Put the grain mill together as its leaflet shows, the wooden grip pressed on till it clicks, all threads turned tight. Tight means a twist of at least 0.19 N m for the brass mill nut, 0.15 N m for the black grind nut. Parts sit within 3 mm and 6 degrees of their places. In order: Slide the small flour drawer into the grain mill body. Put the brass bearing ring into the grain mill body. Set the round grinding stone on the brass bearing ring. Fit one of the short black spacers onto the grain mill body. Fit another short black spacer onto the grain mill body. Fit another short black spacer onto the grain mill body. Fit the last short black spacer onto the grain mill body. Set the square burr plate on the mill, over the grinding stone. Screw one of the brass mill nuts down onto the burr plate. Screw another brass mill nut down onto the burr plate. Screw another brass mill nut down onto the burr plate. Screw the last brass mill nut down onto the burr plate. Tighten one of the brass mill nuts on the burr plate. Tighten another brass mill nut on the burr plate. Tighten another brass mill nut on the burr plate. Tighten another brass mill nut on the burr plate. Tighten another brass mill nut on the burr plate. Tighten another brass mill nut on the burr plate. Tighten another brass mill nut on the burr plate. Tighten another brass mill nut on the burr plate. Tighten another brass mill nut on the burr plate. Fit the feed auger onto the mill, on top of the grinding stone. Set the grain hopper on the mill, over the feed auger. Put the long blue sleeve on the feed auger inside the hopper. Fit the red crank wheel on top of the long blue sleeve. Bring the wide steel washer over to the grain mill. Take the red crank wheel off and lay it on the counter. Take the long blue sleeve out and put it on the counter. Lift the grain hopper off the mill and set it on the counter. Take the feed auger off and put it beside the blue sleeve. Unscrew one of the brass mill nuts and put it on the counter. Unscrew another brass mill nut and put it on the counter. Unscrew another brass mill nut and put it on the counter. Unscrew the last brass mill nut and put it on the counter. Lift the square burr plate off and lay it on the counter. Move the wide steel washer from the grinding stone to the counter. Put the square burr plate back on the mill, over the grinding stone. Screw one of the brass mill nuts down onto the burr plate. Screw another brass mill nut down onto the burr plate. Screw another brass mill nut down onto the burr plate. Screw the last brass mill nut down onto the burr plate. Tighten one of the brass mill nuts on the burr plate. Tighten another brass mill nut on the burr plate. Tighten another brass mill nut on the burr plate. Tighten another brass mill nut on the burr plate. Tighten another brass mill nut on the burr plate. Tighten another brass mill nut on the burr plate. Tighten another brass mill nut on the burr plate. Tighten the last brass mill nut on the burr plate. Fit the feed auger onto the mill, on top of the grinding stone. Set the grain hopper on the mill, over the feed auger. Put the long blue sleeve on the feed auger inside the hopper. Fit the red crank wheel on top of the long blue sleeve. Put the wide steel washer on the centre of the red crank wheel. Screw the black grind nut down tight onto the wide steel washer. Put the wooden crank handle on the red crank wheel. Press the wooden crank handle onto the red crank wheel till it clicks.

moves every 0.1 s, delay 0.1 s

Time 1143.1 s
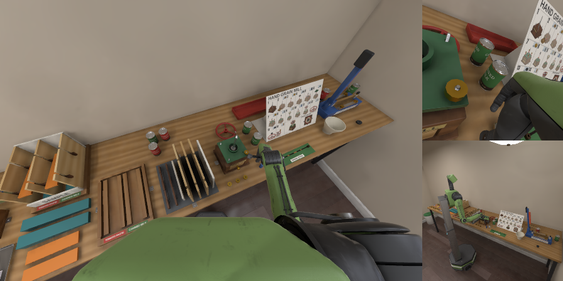C558 R569682336499600499531501595022t515521624i515572626m506544574r490540566e566633237 E500558

R499497495 B444499527
B441499528
B443499527
B450499525
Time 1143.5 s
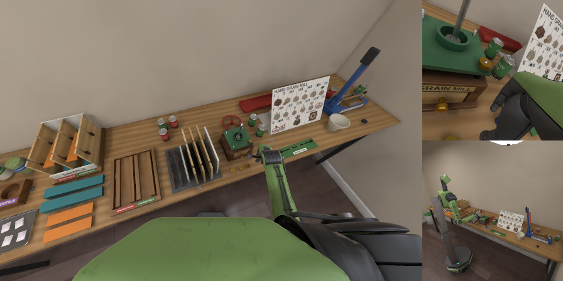C558 R569682337499600500531500595022t515521624i515572626m506544574r490540566e567633240 E500558

B461499520
B475499512
hold
hold
